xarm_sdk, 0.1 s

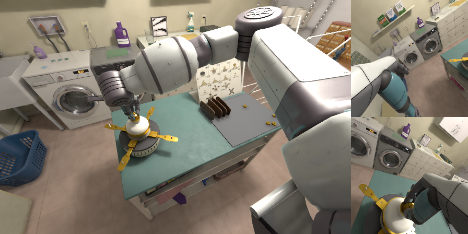R 641 -42 236, 0 1 -100, 90 -44 0, 15, tips 22 41 153, 34 76 155, 8 77 154. L 455 477 558, 0 0 -100, -100 0 0, 119, tips 21 14 152, 30 -130 154, 6 -130 154. Base. Head -25 46. Camera 151 -34 686, 63 -29 -72, -42 -91 0
right.set_servo_cartesian([641.2, -41.7, 235.6, -179.7, -0.7, 64.0])
right.set_gripper_position(106)
right.move_thumb(22.0, 40.9, 152.7)
right.move_index(34.3, 75.8, 154.7)
right.move_middle(8.1, 76.5, 153.6)
left.set_servo_cartesian([454.8, 477.3, 558.2, -179.9, 0.1, -90.0])
left.set_gripper_position(850)
left.move_thumb(21.4, 13.5, 151.9)
left.move_index(29.9, -129.6, 153.6)
left.move_middle(5.8, -130.1, 154.5)
base.move(0.0, 0.0, 0.0)
head.move(-25.1, 46.1)

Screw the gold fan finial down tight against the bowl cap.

right.set_servo_cartesian([641.5, -41.0, 237.6, -180.0, 0.3, 38.0])
right.set_gripper_position(2)
right.move_thumb(24.3, 64.9, 143.8)
right.move_index(31.7, 63.1, 150.5)
right.move_middle(7.9, 65.9, 148.8)
left.set_servo_cartesian([454.3, 477.0, 557.9, -179.8, 0.0, -90.0])
base.move(0.0, -0.1, 0.0)
head.move(-25.0, 46.1)
